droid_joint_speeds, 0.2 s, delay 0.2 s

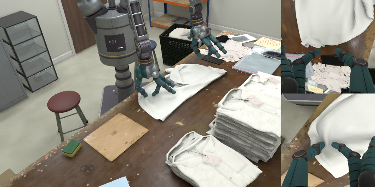R joints -49 82 -25 88 23 25 -71, 582 228 791, 2 1 -100, -2 100 1, 27, tips 0 -28 232, 37 164 207, 0 27 235, -37 161 210. L joints 55 32 -17 131 -31 -17 3, 257 658 863, 20 17 -97, -74 -62 -26, 53, tips 0 42 232, 37 -164 207, 0 -39 235, -37 -164 207. Torso joints 228. Camera 1999 247 1851, -80 -4 -60, 2 99 -10

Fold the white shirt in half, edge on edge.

[0.00, 0.00, 0.00, -0.01, 0.00, 0.01, 0.01, 1.00, 0.000, 0.029, -0.011, 0.000, -0.050, 0.041, 0.000, -0.032, -0.013, 0.000, -0.047, 0.041, 0.00, 0.00, 0.00, 0.00, 0.00, 0.00, 0.00, 0.74, 0.000, 0.000, 0.000, 0.000, 0.000, 0.000, 0.000, 0.000, 0.000, 0.000, 0.000, 0.000, 0.000]
